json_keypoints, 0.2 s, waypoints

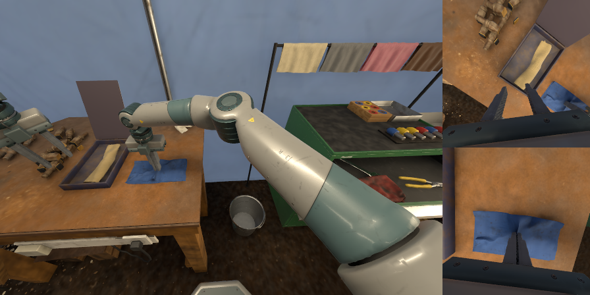R 594 257 72, 1 0 -100, 0 -100 0, 2. L 530 539 211, 14 0 -99, 70 -71 10, 50. Base. Head -3 42. Camera 139 0 592, 74 -4 -67, -5 -100 0
{"right": {"points": [592.2, 257.5, 192.3, 593.7, 268.5, 72.3, 593.6, 246.3, 72.3]}, "left": {"points": [512.4, 538.4, 329.4, 554.3, 513.9, 214.1, 505.0, 563.6, 207.1]}, "base": [0.0, 0.0, 0.000], "head": [-0.053, 0.734]}

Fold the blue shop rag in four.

{"right": {"points": [591.6, 258.0, 200.1, 592.8, 267.8, 80.1, 592.9, 247.8, 80.1]}, "left": {"points": [512.3, 538.4, 329.3, 554.2, 513.9, 214.1, 504.9, 563.6, 207.0]}}
